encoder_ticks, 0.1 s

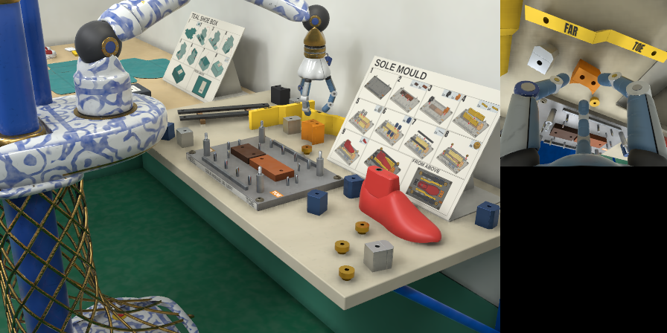R joints -13 64 -50 71 49 66 53, 624 -128 918, 0 1 -100, -4 -100 -1, 49, tips 0 -33 147, 28 16 146, -28 17 146. Torso joints 590. Base. Camera -428 -1516 1487, 47 79 -40, 85 -52 -1
1901,2771,1482,2861,2603,2801,2646,49,0,-33,147,28,16,146,-28,17,146,590,0,0,2048

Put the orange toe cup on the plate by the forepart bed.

1905,2790,1496,2865,2613,2773,2640,50,0,-33,147,28,16,146,-28,16,147,590,0,0,2048
